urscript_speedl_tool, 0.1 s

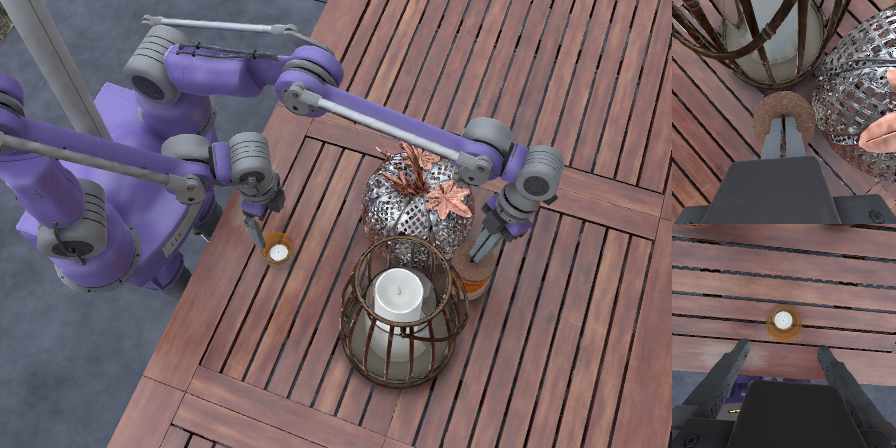R -192 1240 598, 0 100 0, -36 0 -93, 80. L 206 1263 536, -32 92 -20, -52 0 85, 3. Camera 1410, -5 90 43, 100 5 0

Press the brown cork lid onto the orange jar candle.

speedl(in_tool([0.000, 0.000, 0.000, 0.00, 0.00, 0.00]), a=5) # right
rq_move(1) # right
speedl(in_tool([-0.004, -0.003, 0.031, 0.00, 0.00, 0.00]), a=5) # left
rq_move(255) # left
